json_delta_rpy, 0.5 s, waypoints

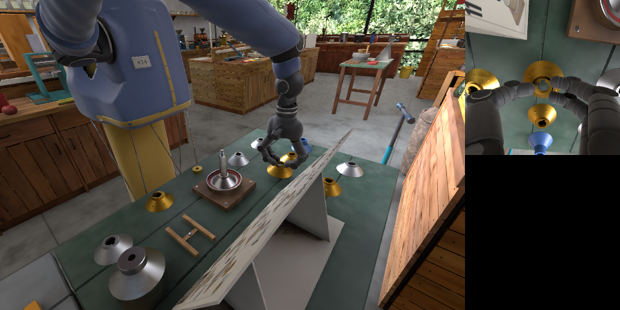R 745 14 53, 0 0 -100, -100 -2 0, 24, tips 0 -24 159, 15 22 160, -15 22 160. Base. Camera 977 -547 452, -53 67 -52, 80 60 -3

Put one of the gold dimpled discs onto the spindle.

{"arm": {"position": {"x": -24.5, "y": -33.6, "z": 95.9}, "rotation": {"roll": -0.3, "pitch": 0.1, "yaw": -34.4}, "grip": 0.06, "thumb": {"thumb_x": 0.0, "thumb_y": 6.0, "thumb_z": -2.7}, "index": {"index_x": 0.0, "index_y": -3.8, "index_z": -1.6}, "middle": {"middle_x": 0.0, "middle_y": -5.6, "middle_z": -2.2}}}
